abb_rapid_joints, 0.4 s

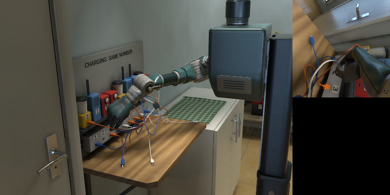R joints 51 39 -73 108 -138 45 159, 540 9 122, 51 -5 -86, 14 99 2, 4, tips 19 34 124, 16 60 125, 7 45 63, -10 43 56, -22 42 51. Torso joints 823. Base. Camera -146 1043 625, 43 -85 -29, -90 -44 -3
MoveAbsJ [51.4,39.0,-73.3,107.6,-137.7,44.7,159.3], vmax, fine, tool0;
g_MoveTo 3.5;
Set_thumb [19.5,33.9,124.0];
Set_index [15.5,59.6,125.2];
Set_middle [6.7,45.3,62.9];
Set_ring [-10.3,42.6,55.7];
Set_little [-21.8,41.7,51.0];
Set_torso [823.0];
Set_base [0.0,0.0,0.0];

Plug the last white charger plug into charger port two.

MoveAbsJ [48.7,38.1,-72.1,106.4,-139.9,43.9,153.3], vmax, fine, tool0;
g_MoveTo 0.0;
Set_thumb [17.6,58.2,113.9];
Set_index [19.6,34.6,113.8];
Set_middle [6.7,45.4,62.9];
Set_ring [-10.6,42.2,56.1];
Set_little [-21.0,40.8,51.9];
Set_base [0.2,0.0,0.0];
